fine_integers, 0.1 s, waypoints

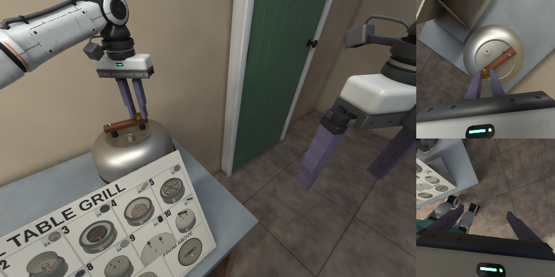R 369 -200 312, 0 0 -100, 26 -97 0, 128. L 592 265 268, 0 0 -100, -4 100 0, 23. Base. Camera 155 9 550, 77 8 -63, 10 -99 0
36926,-20030,31248,31138,4072,2,12800,59236,26545,26842,685,-31383,-43,2308,0,0,0

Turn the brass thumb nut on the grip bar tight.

36961,-19962,31201,31115,3939,-39,12800,59223,26498,26890,-3554,-31193,-48,3408,2,-8,-1
